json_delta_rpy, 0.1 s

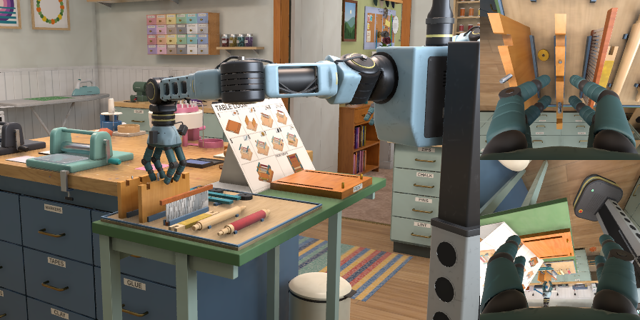R 521 -259 190, -14 46 -88, -95 -30 0, 112, tips 19 -66 131, 19 66 131, -19 66 131, -19 -66 131. L 398 581 109, 0 0 -100, -87 -49 0, 27, tips 19 22 131, 19 -22 131, -19 -22 131, -19 22 131. Base. Camera -1029 1111 435, 87 -46 -18, -46 -89 0

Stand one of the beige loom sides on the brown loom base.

{"left": {"position": {"x": -0.1, "y": 0.1, "z": -4.1}, "grip": 0.23, "thumb": {"thumb_x": 0.0, "thumb_y": -1.8, "thumb_z": 0.4}, "index": {"index_x": 0.0, "index_y": 2.7, "index_z": 0.5}, "middle": {"middle_x": 0.0, "middle_y": 2.7, "middle_z": 0.5}, "ring": {"ring_x": 0.0, "ring_y": -2.2, "ring_z": -0.4}}}
